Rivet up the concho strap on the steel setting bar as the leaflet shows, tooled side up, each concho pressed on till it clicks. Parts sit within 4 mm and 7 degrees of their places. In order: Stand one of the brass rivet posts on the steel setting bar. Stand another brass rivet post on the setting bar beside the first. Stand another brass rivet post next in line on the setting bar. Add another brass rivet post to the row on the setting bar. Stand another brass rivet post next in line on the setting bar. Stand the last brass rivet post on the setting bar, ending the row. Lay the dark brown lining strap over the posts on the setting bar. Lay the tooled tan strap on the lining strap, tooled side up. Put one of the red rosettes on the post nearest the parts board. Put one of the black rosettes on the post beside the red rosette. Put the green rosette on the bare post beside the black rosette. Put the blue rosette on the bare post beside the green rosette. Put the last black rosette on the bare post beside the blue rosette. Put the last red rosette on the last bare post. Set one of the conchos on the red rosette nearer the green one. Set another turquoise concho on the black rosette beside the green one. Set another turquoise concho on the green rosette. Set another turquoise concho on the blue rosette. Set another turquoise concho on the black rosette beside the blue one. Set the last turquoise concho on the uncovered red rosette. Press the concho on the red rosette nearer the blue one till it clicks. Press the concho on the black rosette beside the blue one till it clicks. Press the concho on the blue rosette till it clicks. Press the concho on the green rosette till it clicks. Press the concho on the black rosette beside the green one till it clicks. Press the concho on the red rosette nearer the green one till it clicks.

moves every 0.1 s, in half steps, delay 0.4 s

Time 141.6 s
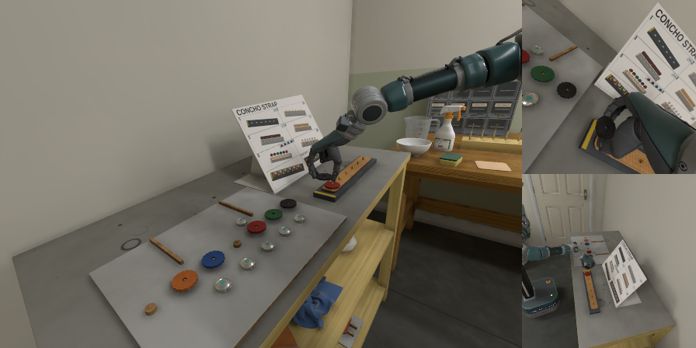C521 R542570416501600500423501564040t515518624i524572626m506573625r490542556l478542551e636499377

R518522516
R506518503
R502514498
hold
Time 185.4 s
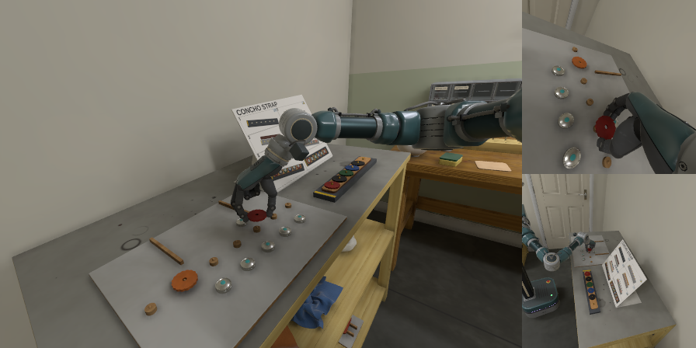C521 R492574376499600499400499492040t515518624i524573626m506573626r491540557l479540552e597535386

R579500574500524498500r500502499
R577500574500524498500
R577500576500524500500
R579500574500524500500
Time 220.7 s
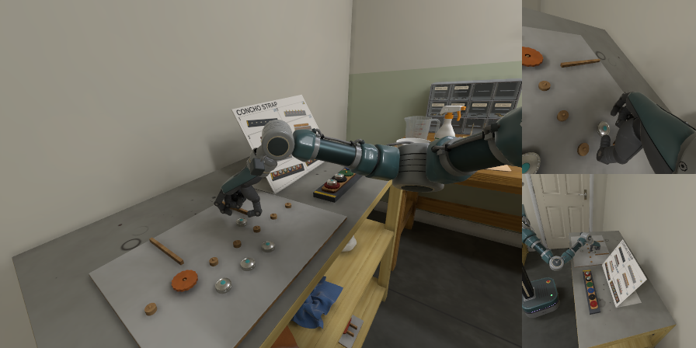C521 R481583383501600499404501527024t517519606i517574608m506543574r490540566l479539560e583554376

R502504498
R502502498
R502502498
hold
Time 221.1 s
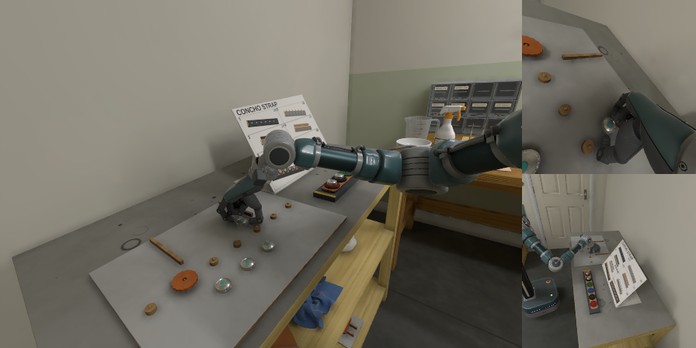C521 R482588383501600499404501527024t517519606i517574608m506543574r490540566l479539560e585556375

Ri499500501
hold
Rt500502500i500498501
Rt500505500i500495500
Rt500504500
Ri500495500
Rt500503500i500495500
hold
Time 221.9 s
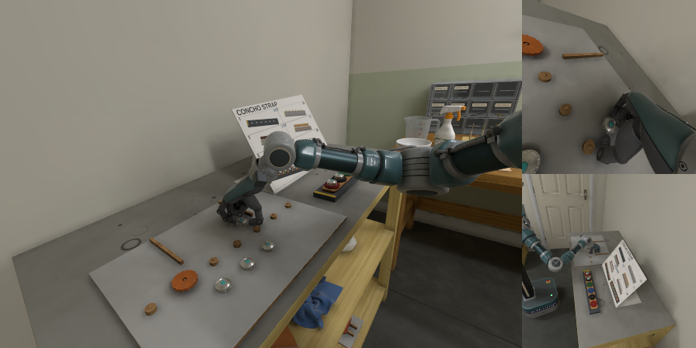C521 R481589383501600499404501527024t517519606i516573607m506543574r490540566l479539560e585556375

Rt501503500i501496501
Rt501503500i500500501
Rt500499500i500499500
Rt499501499i500497499m500500498r500501498l500500498
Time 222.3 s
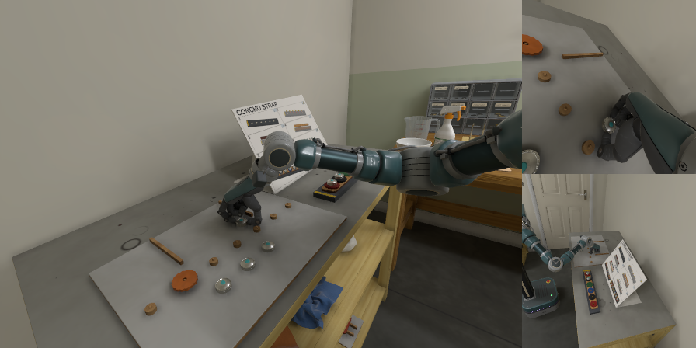C521 R481589383501600499404501527017t517524606i517568607m506543574r490540566l479539560e585556375

Rt500504498i501494498m500500497r500500497
Rm500500497r500500497l501500497
Rt501506498i501494498m500500497r500500497
Rm500500497r500500497l501500497
Ri501493498m500500497r500500497
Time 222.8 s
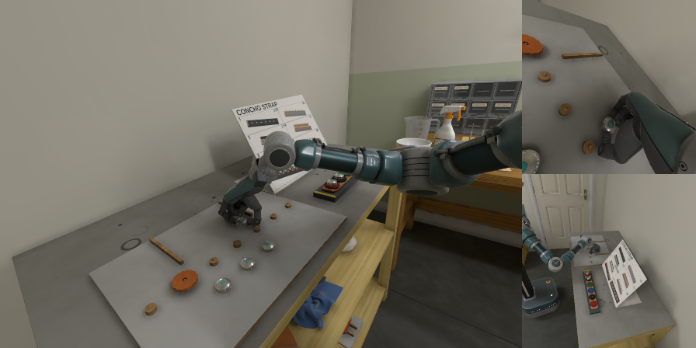C521 R481589383501600499404501527014t517525606i517566607m506543573r490540565l479539558e585556375

Rm500500497r500500497l500500498
Rm500500497r500500497l500500498
hold
R501494496m500500497r499501498l500501498
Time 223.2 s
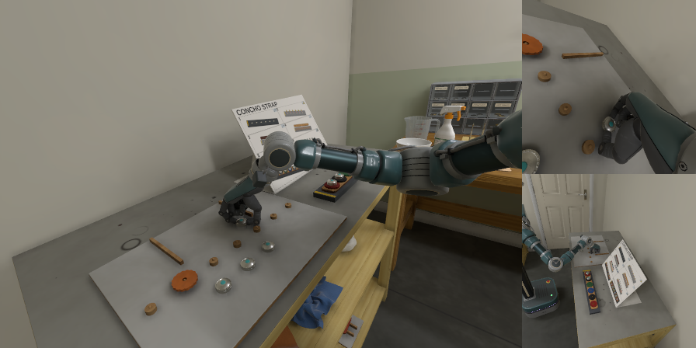C521 R482589383501600499404501527013t517527606i518566607m506543569r491540561l480539555e585556375

R501486496
R502472498
R502460498t500505498m500501499r500501499l500501499
R502442498
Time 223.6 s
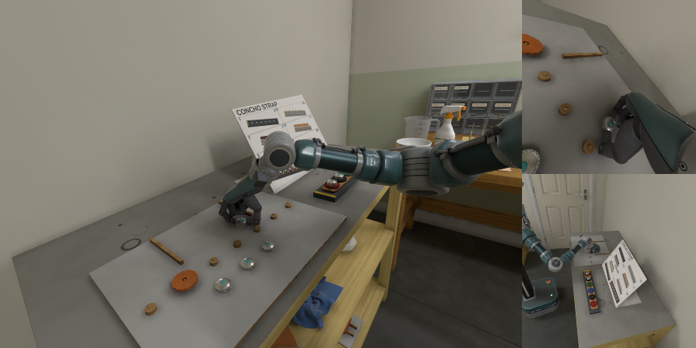C521 R482589383501600499404501527013t517527606i518566607m506543566r491540558l479539553e585556375

R508432503
R535438523500506500500m500501499r500501499l500501500
R566456544500512500500
R589476559500516500500
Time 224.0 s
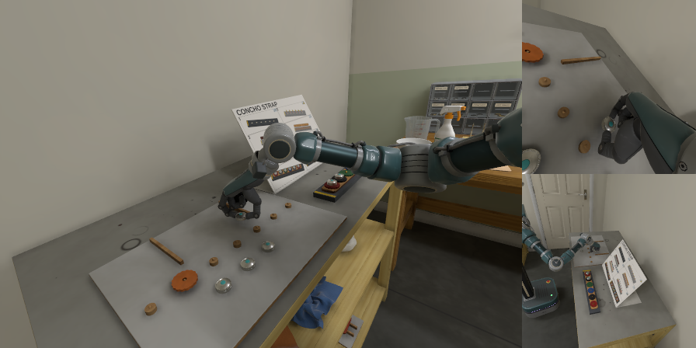C521 R482583383501600499404501527013t517527606i517566607m506544563r490541557l479541551e584554376

R595490562500518500500
R593498564500518500500
R593502564500516500500
R593502564500516498500
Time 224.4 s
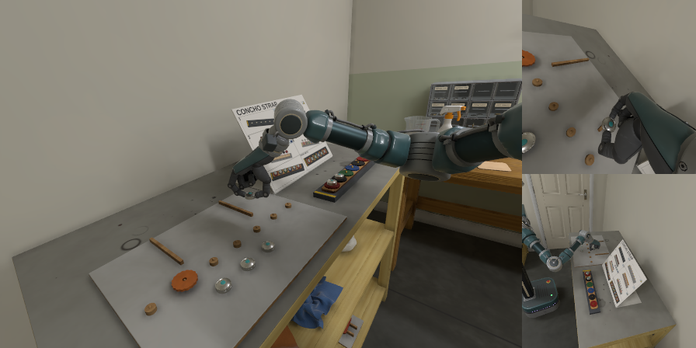C521 R491571390501600500405501532013t517527606i517566607m506545562r490542556l478542551e589549380

R593500560500518498500e591414502
R577500550500516498500e577408500
R564500540500512500500e557390500
R553500535500510500500
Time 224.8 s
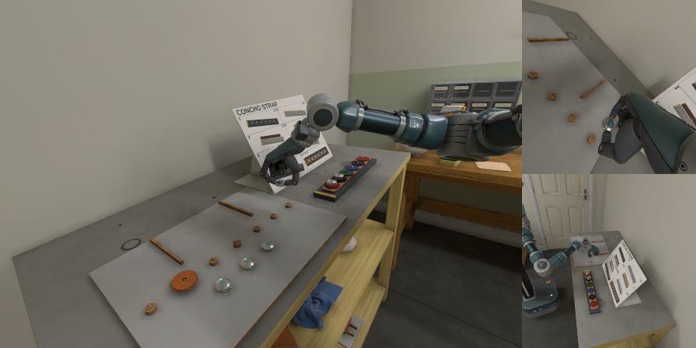C521 R511571403500600500410500544014t517527606i517566607m506545562r490542556l478542551e610540382

R558500539500510500500e511310494
R573498549500512500500e504342481
R593496564500518500500
R600498567500518500500
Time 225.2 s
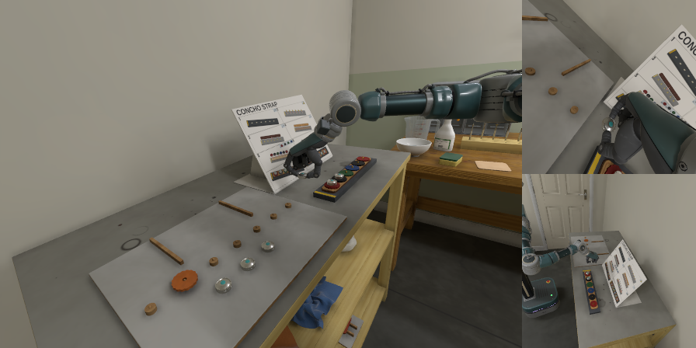C521 R526571414501600500415501553013t517527606i517566607m506545562r490542556l478542551e626521382

R598500566502514500500
R593504562502508500500
R584510555
R566522544
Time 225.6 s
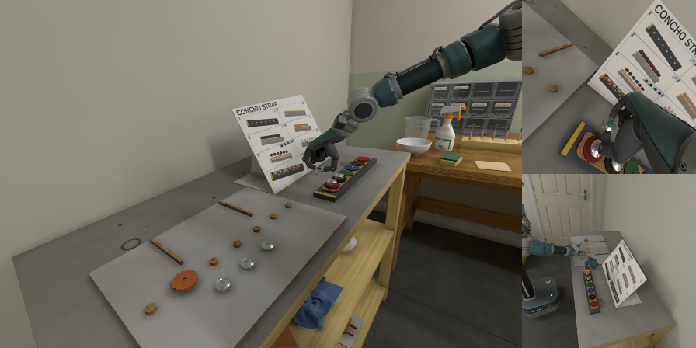C521 R542571425501600500420501560013t517527606i517566607m506545562r490542556l478542551e628488379

R544530528
R522532511
R506526501
R499518496
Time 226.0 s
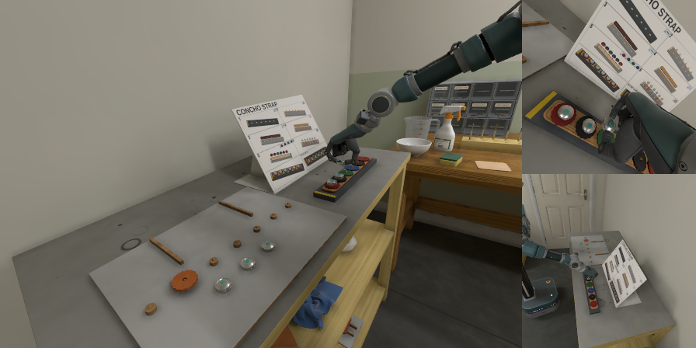C521 R561572438501600500424500565013t517527606i517566607m506545562r490542556l478542551e634483374

R500510498
R500504498
R499502496
hold
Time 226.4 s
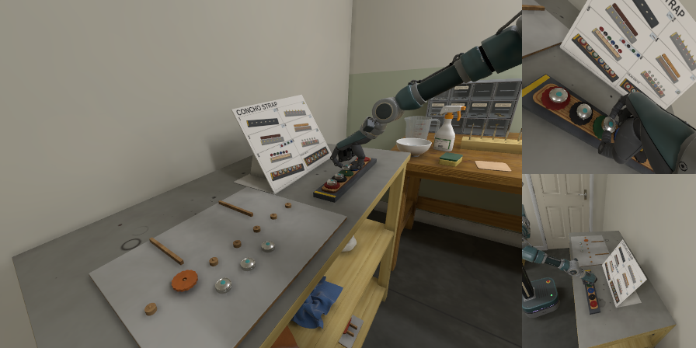C521 R566579441501600500423501564013t517527606i517566607m506545562r490542556l478542551e635488375

hold
hold
R500498498
R500500500
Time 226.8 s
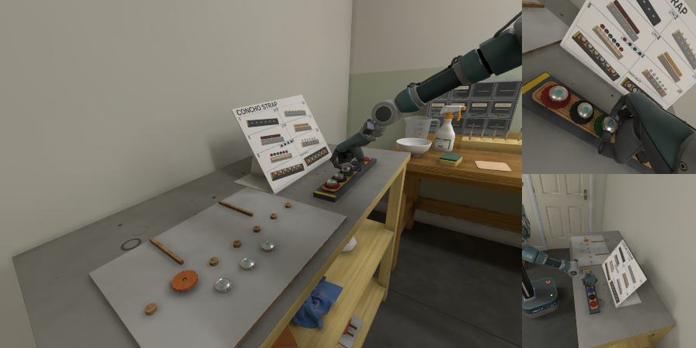C521 R566580441501600500423501564013t517527606i517566607m506545562r490542556l478542551e635489376

R500502498
R499504496
R499504496
R499504496
R500502498
R500502498t499505498r500501500
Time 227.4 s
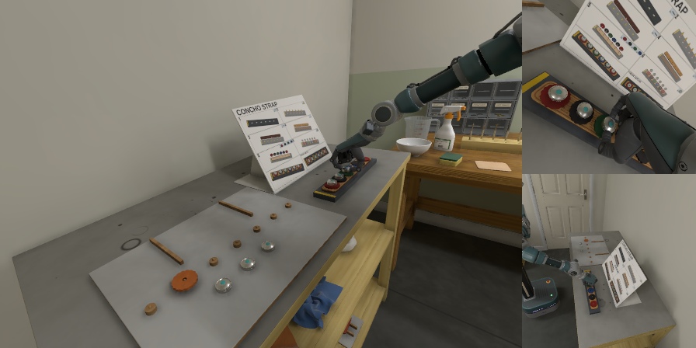C521 R566580441501600500423501564013t517527606i517566607m506545562r490542556l478542551e635490376

hold
hold
Rt500502499i501496499
Rt501500500i500499500r500499500
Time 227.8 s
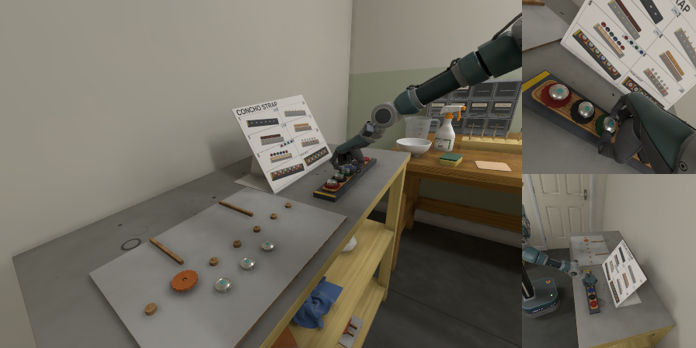C521 R566581441501600500423501564013t517527606i517566607m506545562r490542556l478542551e634490376

Rt500499500i500501500
Rt500498500i500502500
Rt500497500i500502500
Rt499497500i499503500
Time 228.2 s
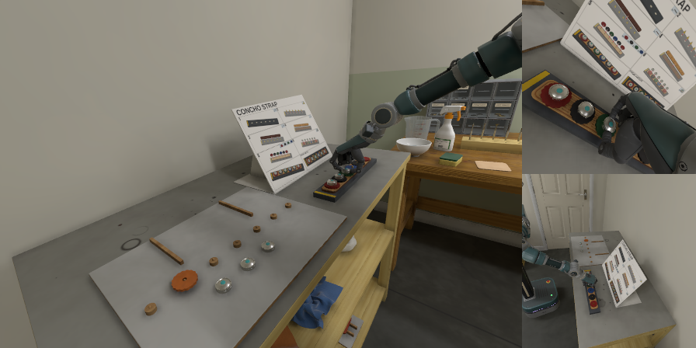C521 R566581441501600500423501564013t517527606i518566608m506545562r490543556l478542551e634490376

R499498496t499494500i499506500m500499504r500500503l501498502
Rt499496500i499506500m500498507r500499504l500499503
Ri499505500m500498507r500497504l500498506
Rm500500506r500499505
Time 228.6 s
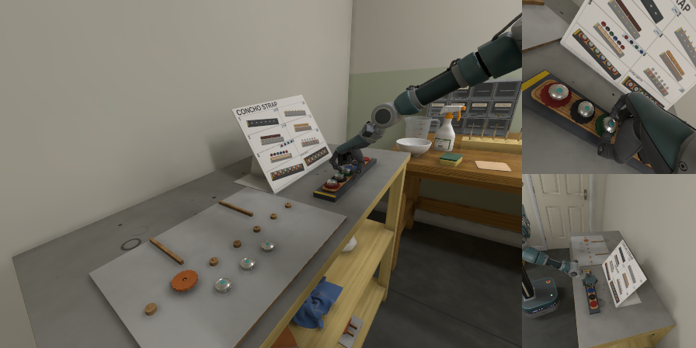C521 R566582441501600500423501564017t517525607i518568608m506545562r490542556l478542551e634491376

R499492496i500501500m500500505r500500504l500500503
R499480496i500499500r500501503l501500502
R499466496m500500502r500500502
R501452496r500500502
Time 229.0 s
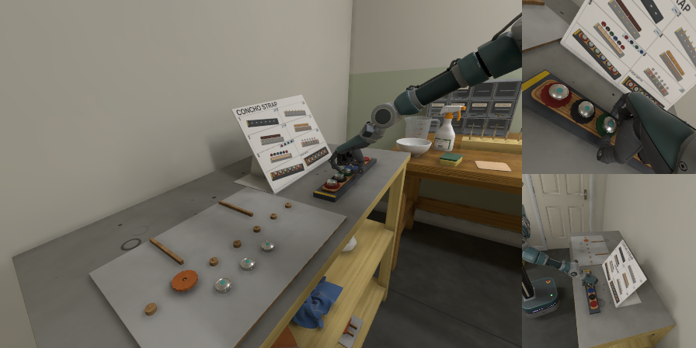C521 R566582441501600500423501564024t516520607i516575608m506543569r490540560l478540555e634490376

R487446482l500500501
R463448452
R444462425e477442491
R434478414e459434493
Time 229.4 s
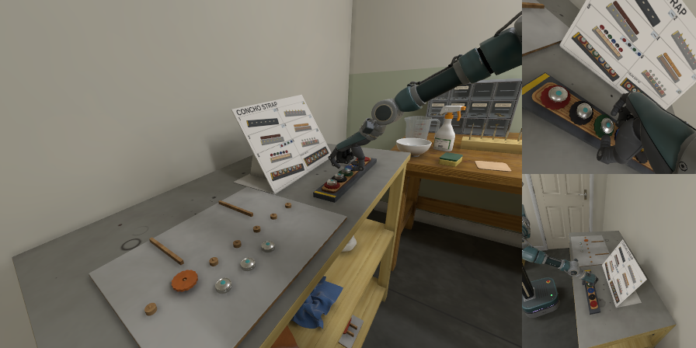C521 R566578441501600500423501564024t516520607i516575608m506543574r490540565l479539559e635489375

R431492408e447442499
R429498407498502500500e460470503
R427500405e485508512
R429500407498500502500
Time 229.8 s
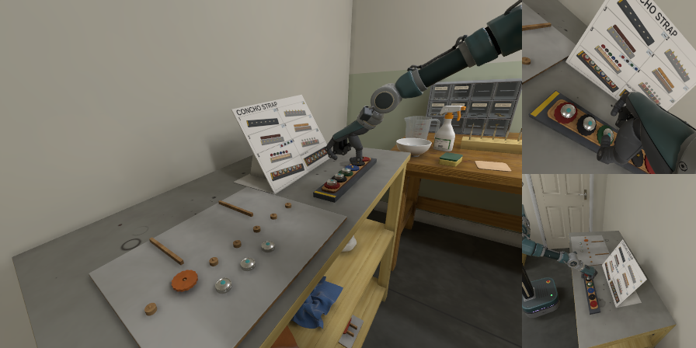C521 R559568433501600501423500564024t516520607i516574608m506543574r490540566l479539559e633479373

R429500407
R429500407e488566534
R429498411e477566535
R437498420e458538530
